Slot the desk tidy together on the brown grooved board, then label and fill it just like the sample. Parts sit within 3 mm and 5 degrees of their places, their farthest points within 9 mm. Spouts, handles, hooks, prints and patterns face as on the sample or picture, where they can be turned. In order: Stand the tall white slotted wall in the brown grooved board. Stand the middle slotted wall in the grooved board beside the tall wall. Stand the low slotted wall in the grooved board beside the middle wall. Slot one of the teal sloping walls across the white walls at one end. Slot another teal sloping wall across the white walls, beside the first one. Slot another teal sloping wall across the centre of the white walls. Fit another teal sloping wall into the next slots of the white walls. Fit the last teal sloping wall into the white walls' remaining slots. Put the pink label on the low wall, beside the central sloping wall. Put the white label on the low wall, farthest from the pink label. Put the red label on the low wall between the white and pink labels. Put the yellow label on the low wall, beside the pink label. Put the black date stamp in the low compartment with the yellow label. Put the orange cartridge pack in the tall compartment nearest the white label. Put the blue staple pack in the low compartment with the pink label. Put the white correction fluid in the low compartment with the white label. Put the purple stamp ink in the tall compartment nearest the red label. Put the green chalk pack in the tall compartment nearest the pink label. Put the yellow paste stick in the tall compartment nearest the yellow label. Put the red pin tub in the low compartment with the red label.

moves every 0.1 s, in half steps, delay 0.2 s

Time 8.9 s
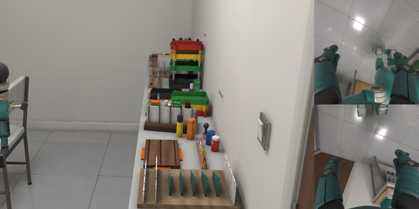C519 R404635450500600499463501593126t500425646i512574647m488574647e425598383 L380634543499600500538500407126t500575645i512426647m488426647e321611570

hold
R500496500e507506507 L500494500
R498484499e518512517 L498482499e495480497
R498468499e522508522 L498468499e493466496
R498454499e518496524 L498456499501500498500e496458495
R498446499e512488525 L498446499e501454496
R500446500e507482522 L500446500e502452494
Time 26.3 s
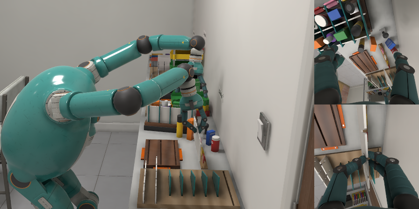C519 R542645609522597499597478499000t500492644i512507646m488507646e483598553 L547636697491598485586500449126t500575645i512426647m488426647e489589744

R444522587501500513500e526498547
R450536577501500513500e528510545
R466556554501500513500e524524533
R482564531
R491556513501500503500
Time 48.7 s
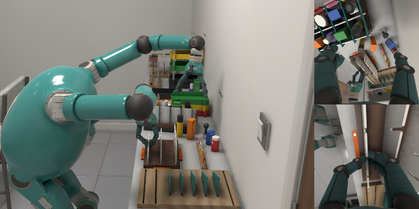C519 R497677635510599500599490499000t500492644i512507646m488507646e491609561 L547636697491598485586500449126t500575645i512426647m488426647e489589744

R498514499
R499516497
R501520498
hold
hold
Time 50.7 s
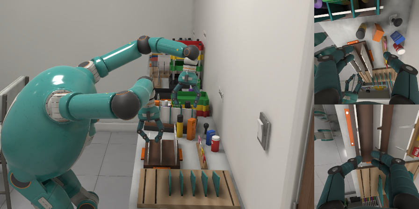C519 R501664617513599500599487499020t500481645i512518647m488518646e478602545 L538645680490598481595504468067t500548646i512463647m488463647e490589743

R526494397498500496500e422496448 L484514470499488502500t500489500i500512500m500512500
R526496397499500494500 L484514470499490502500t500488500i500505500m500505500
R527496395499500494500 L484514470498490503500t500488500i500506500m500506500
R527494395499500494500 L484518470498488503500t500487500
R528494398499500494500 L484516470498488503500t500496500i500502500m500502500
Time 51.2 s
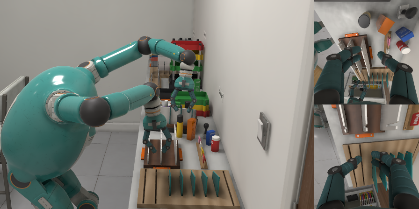C519 R508662589517599500599483499021t500481645i512519646m488519646e456601528 L534649672490597478598506479037t500533646i512479647m488479647e491589741

R525496401499500494500 L484516470498490503500t500493498i500507498m500507498
R522502414498500496500 L484516470497490501500t500496500i500501500m500501500
R517510432498500496500 L484516470497488501500t500494498i500504499m500504499e501492488
R508520462 L485518473498490503500t500488496i500507497m500507497e502494487
R503524488 L486522474498492503500t500499500i500499500m500499500e505504489
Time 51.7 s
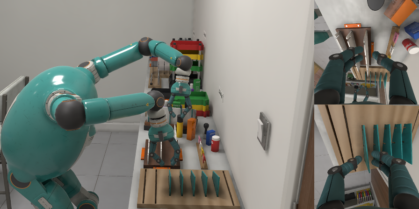C519 R516661561522598500598478499021t500481645i512519646m488519646e439602522 L529654662490596475599508490018t500520645i512485646m488485646e492589737

R501516498 L491526484499494502500t500501502i500497501m500497501
L496524495
L498514499t500502501i500497501m500497501
hold
hold
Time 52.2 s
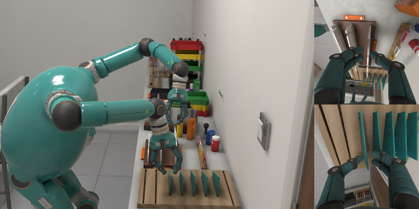C519 R516665557522597499597478500021t500481645i512519646m488519646e439602521 L527660658490596473599509496017t500518646i512484646m488484646e493591736

hold
R499510502501498503500
R499518502501498506500
R499522502500500507500
R499524502500502507500
R497524501501500506500
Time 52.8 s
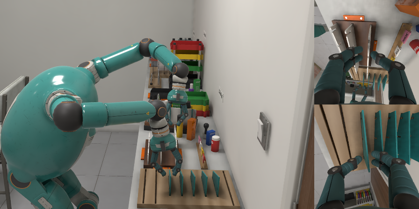C519 R516667558520598500598480500021t500481645i512519646m488519646e439602522 L526660658490596473599509496017t500518645i512483646m488483646e493591736

R498520503501500506500
R499510502
hold
hold
Rt500504500i500496500m500496500
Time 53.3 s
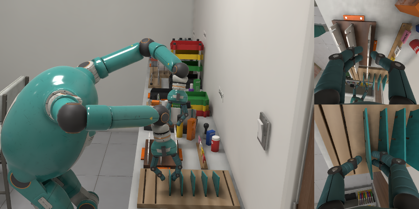C519 R516672558515599500599485500021t500481645i512519646m488519646e442604522 L527660658490596473599509496017t500518645i512483646m488483646e493591736

R500500500t500505500i500495500
Rm500496500
Rt500505500i500495500m500496500
Rt500505500i500495500m500496500
Rt500505500i500495500m500496500
Rt500505500i500495500m500495500
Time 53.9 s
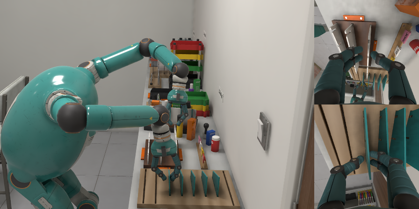C519 R516672558515599500599485500010t500486645i512513647m488514646e442604522 L526660658490596473599509496017t500518645i512483646m488483646e493591736

Rt500505500i500500499m500495500
Rt500505500i500501500m500495500
Rt500504498i500495498m500497498
Rt500512493i500487495m500490495
Rt500519488i500481492m500483491
Rt500521487i500481491m500482491
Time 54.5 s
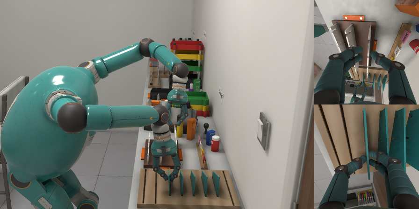C519 R516672558515599500599485500001t500493645i512511647m488510647e442604522 L526660658490596473599509496017t500518645i512483646m488483646e493591736

R503494499499500504500m500482491
R507490500500500507500
R509488501500500507500
R509488501500500507500
R506492499500500507500
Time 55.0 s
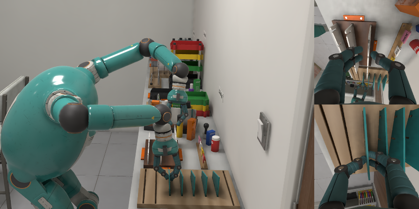C519 R516671558512599500599488499000t500494644i512509646m488509646e445604523 L526660658490596473599509496017t500518645i512483646m488483646e493591736

hold
R500500500500500500500
hold
R500498500
R499488502
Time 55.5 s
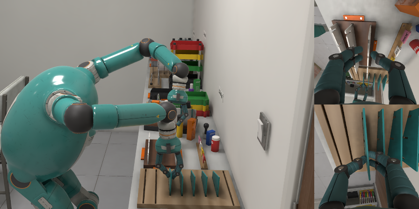C519 R517670558508600500600492500000t500494644i512509646m488509646e447604523 L526660658490596473599509496017t500518645i512483646m488483646e493591736

R499476504500496500500
R501474513502488501500
R502474523503478499500
R504476534504472501500
R503480538504468501500e516492508
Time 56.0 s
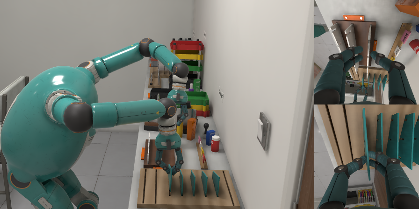C519 R517665560508600502599492506000t500494644i512509646m488509646e447603524 L526660658490596473599509496017t500518645i512483646m488483646e493591736

R505482539504464501500 L503508499
R504482541504464501500 L503516499
R502482540505464503500 L503524499
R504480541505464503500 L501526498498498499500
R504480541503464502500 L501524498
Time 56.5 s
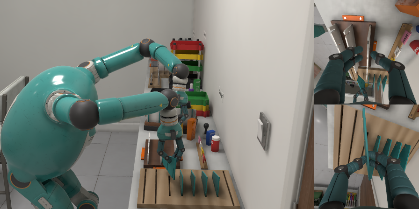C519 R518659571506600508593491536000t500494644i512509646m488509646e453602526 L527662658490596473599509496017t500518645i512483646m488483646e494592735

R504480541504464501500 L502518501t500496500i500504500m500504500
R505480539505464503500 L503510499t500495500i500505500m500505500
R505482539505466503500
R504482541503466502500 L500500500t500495500i500505500m500505500
R504482541502464504500t500519489i500481491e530490523 Lt500495500i500505500m500505500
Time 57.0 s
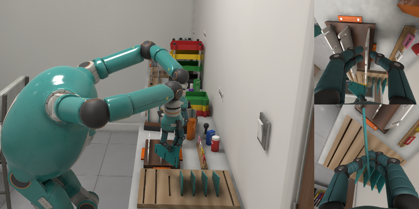C519 R519654582500599513575492565000t500494644i512509646m488509646e461603530 L527667658491596473600509497011t500515645i512487647m488487647e494594735

R504482541502464504500e532494524 Li500505500m500505500
R504480541502464504500e534500525 Lt500495500i500505500m500505500
R502482540504464505500e534498528 Lt500499500i500503500m500503500
R504480541502464504500 Lt500491496i500506497m500506497
R504480541502466504500 Lt500483490i500513493m500513493
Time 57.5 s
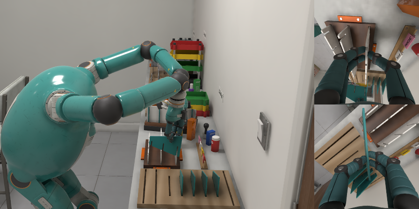C519 R520649592493599514552492585000t500494644i512509646m488509646e468602536 L527667658491596473600509497001t500510646i512491647m488492647e494594736

R504482541502466504500 L500502500t500476486i500518490m500518490
R504482541501464506500 L500504500t500478487m500517491
R504482541501466506500 L500508500t500478487m500517491
R504488537501470503500
R504496529501474503500
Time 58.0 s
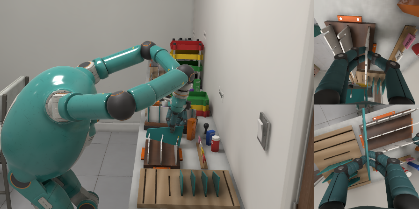C519 R521644603484598512521491597000t500494644i512509646m488509646e478601545 L527667658491596473600509497000t500508645i512493646m488493646e495594736

R502508518501484503500
R502516508500494500500
R502514501500498500500
hold
hold
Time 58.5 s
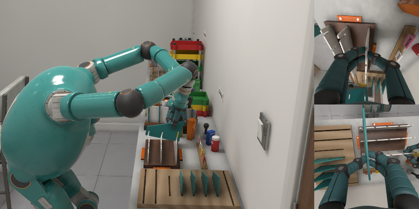C519 R522644609479597509502491600000t500494644i512509646m488509646e483602551 L527668658491596472600509497000t500508644i512493646m488493646e495594736

R500500500
hold
R499504497
R501508496502502501500
R503510495502502504500
R503510495
R501510498
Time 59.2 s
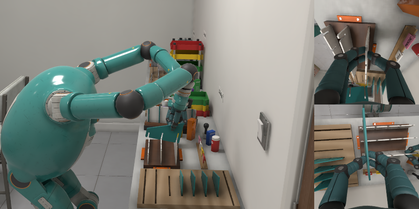C519 R522646609479597510503491600000t500494644i512509646m488509646e483603551 L527668658491596472600508497000t500508644i512493646m488493646e495594736

R500510500
R500512500e497496498
R501512498
R501510498
R500512500
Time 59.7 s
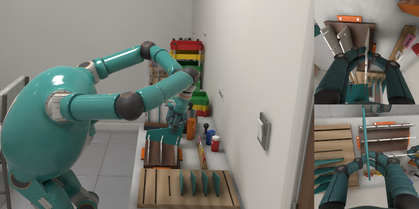C519 R522649608478597510503490599000t500494644i512509646m488509646e483603550 L527668658491596472600508497000t500508644i512493646m488493646e495595736

R500514500
R500514500
R500512500
R500512500
R498512499501502496500i500480490
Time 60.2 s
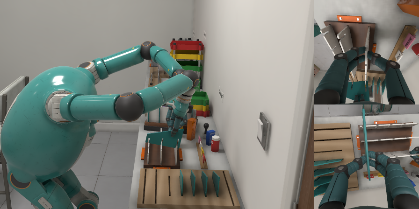C519 R522651608478597510503490599000t500494644i512509646m488509646e483604550 L527668658491596472600508497000t500508644i512493646m488493646e495595736

R496510499500500493500
R496510499501500491500
R494510501501500488500
R493510500499500487500
R493510500501500488500
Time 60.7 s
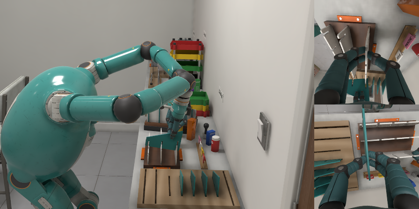C519 R521654608482598511503490599000t500494644i512509646m488509646e481605548 L527668658491596472600508497000t500508644i512493646m488493646e495595736

R494510498501500488500
R494510498501500488500
R494510501499500490500
R497510501500500493500
R498512499501500496500
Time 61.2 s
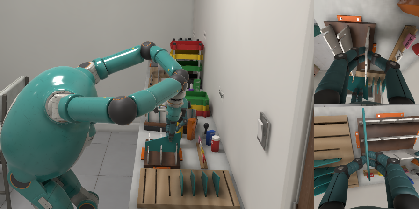C519 R519657608494599511502489599000t500494644i512509646m488509646e477605543 L527668658491596472600509497000t500508644i512493646m488493646e495595736

R500514500
R500512500
R502512501
R503512499
R501514498
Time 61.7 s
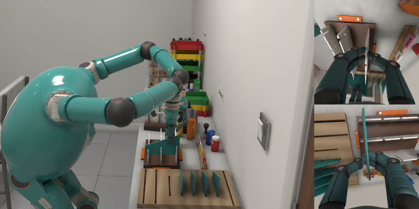C519 R519660608498599511501489599000t500494644i512509646m488509646e476606542 L527668658491596472600509497000t500508644i512493646m488493646e495595736

R500514500
R500514500
R500512500 Lt500479488i500518491m500518491
R500512500
R500512500
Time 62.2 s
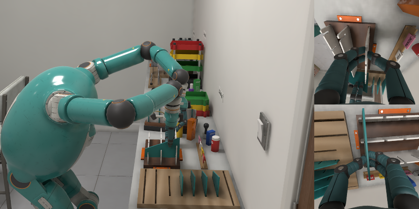C519 R519663608498599511501489599000t500494644i512509646m488509646e477608542 L527668658491596472600509497000t500508644i512493646m488493646e495595736

R503512499t500518490
R503514499
R500514500
R500512500
R501512498
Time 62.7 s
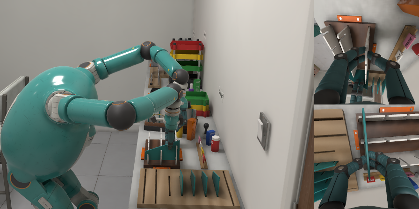C519 R519667609498599511501489599000t500494644i512509646m488509646e477609541 L527668658491596472600508497000t500508644i512493646m488493646e495595736

R501512498
R500512500
R500514500
R501514498
R501514498
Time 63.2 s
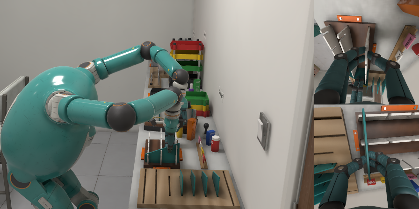C519 R519669609498599511501489599000t500494644i512509646m488509646e477611541 L527668658491596472600508497000t500508644i512493646m488493646e495595736

R501518498
R501522498e502500501
R501528498t500520488i500482492m500483492
R501528498
hold
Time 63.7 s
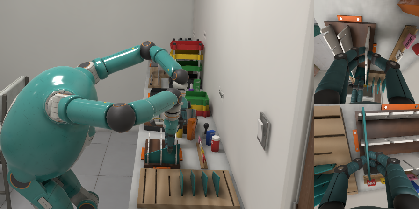C519 R519671609498599511501489599000t500494644i512509646m488509646e477610541 L527667658491596472600508497000t500508644i512493646m488493646e495595736

R503502499500500500500 L503502499
R500500500
R500502500
hold
hold
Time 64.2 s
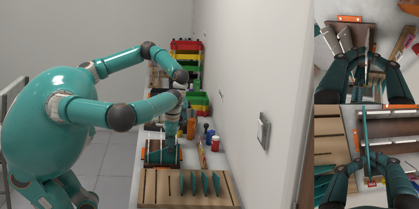C519 R519672608498599511501489599000t500495643i512510647m488510646e477610541 L527667658491596473600509497000t500508644i512493646m488493646e495595735

hold
R500502500499500502500t500518489m500483492 L500502500t500480490m500517492
Rt500509496i500491497m500492497 L500500500t500490496i500509497m500508497
Rt500499500i500500501m500500501 Lt500501500i500500501m500500501
R498500499t500498500i500502500m500502500 Lt500501500i500498500m500498500
R498500499t500497500i500503500m500503500 L500498500t500503499i500497499m500497499
R500488500t500497500i500504499m500503499 L500488500t500503499i500496499m500496499
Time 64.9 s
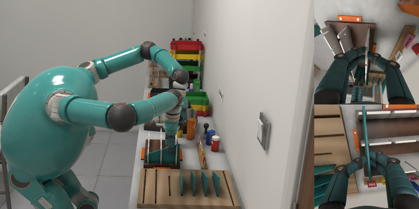C519 R519671608498599511501489599000t500493644i512511647m488511647e477610541 L527667658491596473600509497001t500509645i512492647m488492647e495594735

R500474500500502500500t500493500i500505499m500505499 L502474501t500500499i500499500m500499500
R500458500500508500500t500493501m500504500 L510460514501506498500t500508500i500491500m500491500
R500448500500514500500t500493501i500503500 L518450531502512497500t500517501i500483501m500483501
R501458491501524498500t500493501i500503500m500503500 L529448553503520495500t500525501i500478500m500478500
R505476479501532498500t500495501m500503500 L539450572505526496500t500529501i500472500m500474501
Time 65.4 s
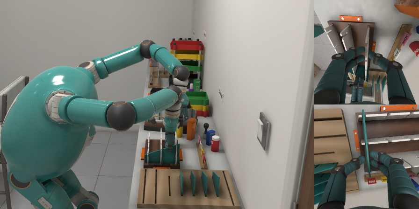C519 R519665608498599511505489599013t500486644i512516646m488516646e476607541 L529661660491596473599508493011t500515644i512486646m488486646e493592737

R505488467500536500500i500502500 L543450579506530494500t500529500i500471500m500471500
R507494461500536500500 L542450581506530494500t500529500i500470500m500469500
R506498458500536500500 L542448581504530493500t500529500i500470500m500469500
R506500456501536498500t500499500 L541450578504530493500t500522500i500479500
R507500454501536498500e468490479 L537454571504526493500e494488501
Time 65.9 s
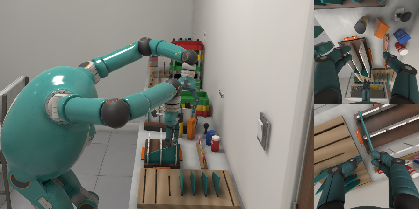C519 R520660602502599511532489594021t500481645i512519646m488519646e472606538 L538648678489597479596504472084t500552646i512451647m488451647e491591742

R507500454501536498500 L533462558504522493500t500506499i500493499m500493499e494488498
R506500456500538500500 L523474542503516495500t500503499
R507502454500538500500 L515484527502510497500
R507504454498536499500 L508494513501506498500t500501500
R507502454499536497500
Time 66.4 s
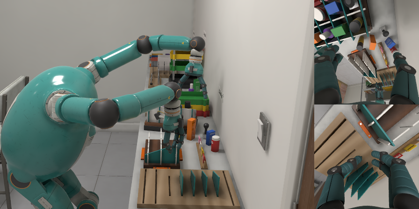C519 R522659589507599510565488575022t500480645i512519646m488519646e463604531 L548636696491598484587500450126t500575645i512427647m488426647e490589743

R506500456501536498500
R507500454500536500500
R507502454498538499500 L500500500
R506502456499538497500
R507502454501536498500
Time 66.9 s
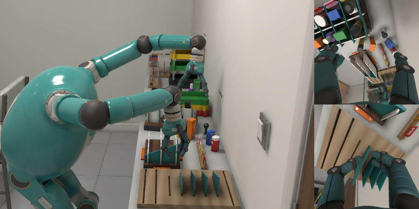C519 R524660576511599507587487548022t500480645i512519646m488519646e456604528 L548636697491598485586500449126t500575645i512426647m488426646e490589743

R507502454500536500500
R507502454498536499500
R505502457498536499500
R504508462498532499500
R505514467498526499500
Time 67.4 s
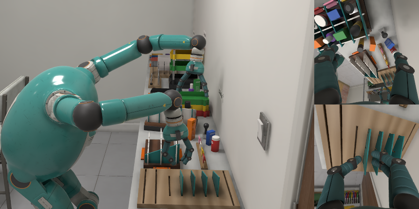C519 R525660565514599502597486519022t500480645i512519646m488519646e453604526 L548636697491598485586500449126t500575645i512426647m488426646e490589743

R503522481501516498500
R502524494
R501516498
R500506500
hold
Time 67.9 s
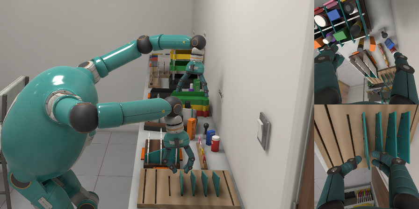C519 R526665558515599500599485499022t500480645i512519646m488519646e451605525 L548636697491598485586500449126t500575645i512426647m488426646e490589743

hold
R500508500
R500514500
R499522502
R499524502
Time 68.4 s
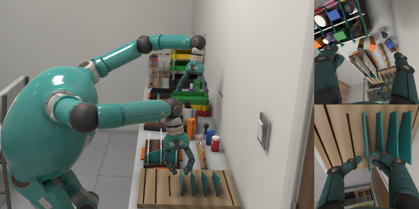C519 R526666558515599500599485499022t500480645i512519646m488519646e451605525 L548636697491598485586500449126t500575645i512426647m488426646e490589743

R500522500
R500516500
R500510500
hold
hold
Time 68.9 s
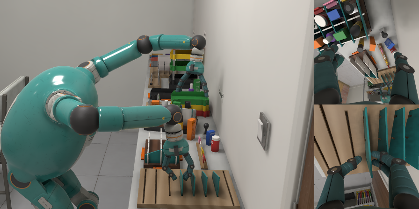C519 R526672558515599500599485500022t500480645i512519646m488519646e451606525 L548636697491598485586500449126t500575645i512426647m488426646e490589743

Rt500504500i500496500m500497500
Ri500495500m500496500
Rt500504500
Rt500504500i500495500m500496500
Rt500504500i500495500m500496500
Rt500504500i500495500m500496500
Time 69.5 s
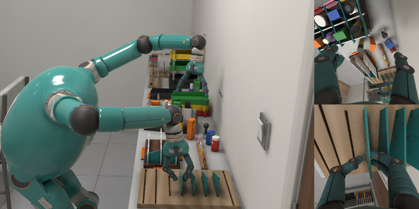C519 R526672558515599500599485500015t500483645i512515647m488516646e451606525 L548636697491598485586500449126t500575645i512426647m488426646e490589743

Rt500504500i500495500m500496500
Rt500504501i500500499m500496501
Rt500504500i500500499m500496500
Rt500505500m500495500
Rt500502499i500497500m500498499
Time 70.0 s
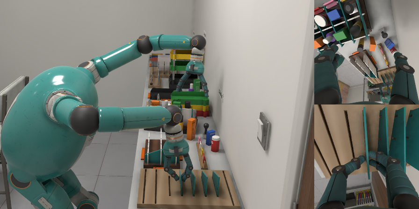C519 R526672558515599500599485500005t500489645i512511647m488511646e451606525 L548636697491598485586500449126t500575645i512426647m488426646e490589743

R503496499499500504500t500509495i500491497m500492496
R507492500500500507500t500517491i500485494m500485493e518494509
R509488501501500510500t500521487i500482491m500481490
R509488501501500510500
Rt500521488i500482492m500482492
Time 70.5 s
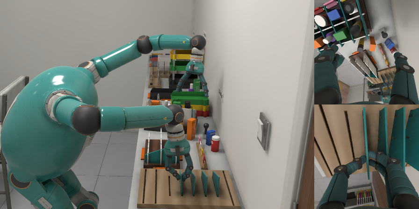C519 R527671558512599500599488500000t500493644i512509646m488509646e454606526 L548636697491598485586500449126t500575645i512426647m488426646e490589743

hold
R500498500t500520489
Rm500482491
R500498500
R499488502
